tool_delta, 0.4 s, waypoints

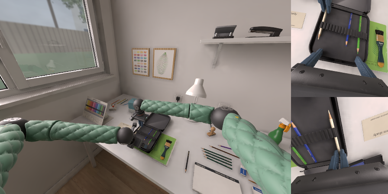R -35 581 668, 5 99 9, -86 0 51, 7. L -47 588 497, 28 83 48, 86 0 -51, 104. Base. Camera 639, 0 43 90, 100 0 0

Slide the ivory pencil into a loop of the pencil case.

R508500500500501500493 L495499509500499501500 B500500500
